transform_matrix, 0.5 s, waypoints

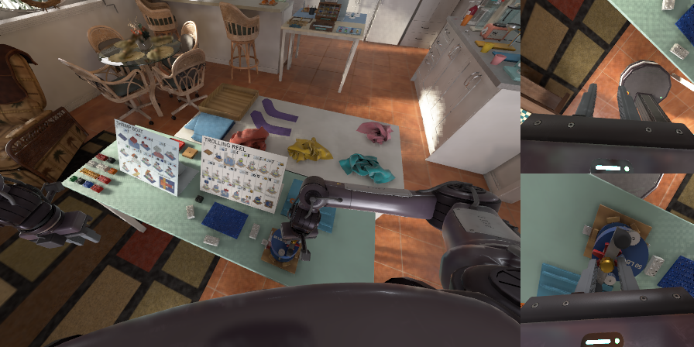R 325 -164 174, 1 0 -100, 6 100 0, 30. L 370 451 322, 0 0 -100, 4 -100 0, 31. Base. Camera 129 -9 854, 60 -9 -79, -15 -99 0
right matrix: -0.998 0.059 0.006 0.325 0.059 0.998 -0.001 -0.164 -0.006 -0.001 -1.000 0.174; gripper: 0.030
left matrix: 0.999 0.043 0.004 0.370 0.043 -0.999 0.002 0.451 0.004 -0.002 -1.000 0.322; gripper: 0.031
base: 0.000 0.000 0.000

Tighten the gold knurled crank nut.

right matrix: -0.567 -0.824 0.002 0.326 -0.824 0.567 0.003 -0.163 -0.003 0.000 -1.000 0.173
left matrix: 0.999 0.043 0.005 0.370 0.043 -0.999 0.002 0.451 0.005 -0.002 -1.000 0.322
